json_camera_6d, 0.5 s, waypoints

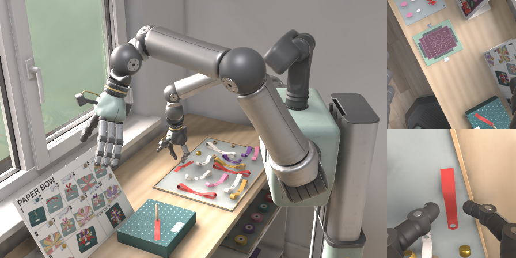R -62 124 2211, 7 85 53, -76 -30 58, 25, tips 0 -23 145, 23 103 129, 0 20 147, -23 100 131. L -246 48 1280, -36 91 20, -52 -38 77, 126, tips 0 76 145, 23 -74 147, 0 -74 147, -23 -74 147. Base. Camera 1167, -1 -89 -45
{"right": {"position": [-0.062, 0.124, 2.211], "rotation": [-0.651, 0.436, -0.622, -0.757, -0.301, 0.580], "gripper": 0.025, "thumb": [0.000, -0.023, 0.145], "index": [0.023, 0.103, 0.129], "middle": [0.000, 0.020, 0.147], "ring": [-0.023, 0.100, 0.131]}, "left": {"position": [-0.246, 0.048, 1.280], "rotation": [-0.773, -0.170, -0.611, -0.522, -0.376, 0.766], "gripper": 0.126, "thumb": [0.000, 0.076, 0.145], "index": [0.023, -0.074, 0.147], "middle": [0.000, -0.074, 0.147], "ring": [-0.023, -0.074, 0.147]}, "base": [0.000, 0.000, 0.000]}

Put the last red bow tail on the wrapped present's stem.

{"right": {"position": [-0.056, 0.161, 2.221], "rotation": [-0.644, 0.438, -0.627, -0.762, -0.297, 0.575], "gripper": 0.026, "thumb": [0.000, -0.023, 0.145], "index": [0.023, 0.103, 0.129], "middle": [0.000, 0.020, 0.147], "ring": [-0.023, 0.103, 0.128]}, "left": {"position": [-0.246, 0.047, 1.280], "rotation": [-0.773, -0.170, -0.611, -0.522, -0.376, 0.766], "gripper": 0.126, "thumb": [0.000, 0.076, 0.145], "index": [0.023, -0.074, 0.147], "middle": [0.000, -0.074, 0.147], "ring": [-0.023, -0.074, 0.147]}, "base": [0.000, 0.000, 0.000]}
